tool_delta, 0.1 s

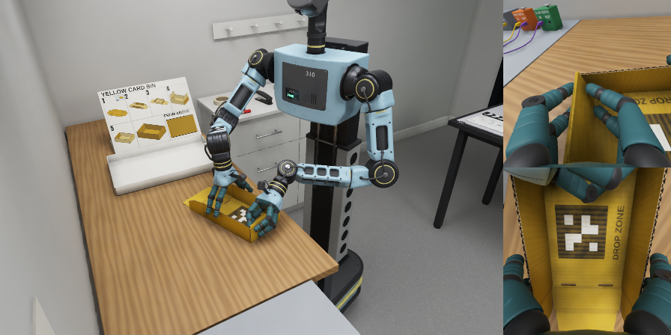R -101 707 985, 11 99 -9, -64 0 -77, 112, tips 19 -87 119, 19 87 119, -19 87 119, -19 -86 119. L -21 719 861, -52 48 -71, -75 14 64, 11, tips 18 5 130, 19 -22 131, -19 -17 132, -19 17 130. Base. Camera 753, -2 50 86, 100 4 0

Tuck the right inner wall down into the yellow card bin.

R499503502500500500500t500500500i500500499m500500500r500501500 L502499503500502500489t500500500i500508498m500510497r500499500 B500500500
